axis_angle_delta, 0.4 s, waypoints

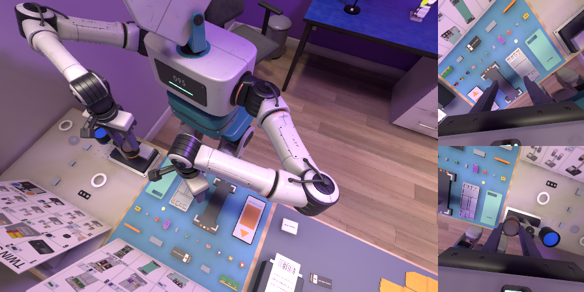R 369 -67 189, 0 0 -100, 32 -95 0, 44. L 351 200 147, 0 0 -100, -39 -92 0, 72. Base. Camera 495 387 826, -41 -27 -87, -58 81 2

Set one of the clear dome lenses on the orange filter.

right position: 0.1 -0.4 0.0; rotation: -0.02 -0.99 -0.11 0.3; gripper: 5.9
left position: 0.0 -0.1 0.0
base: 0.0 0.0 0.0
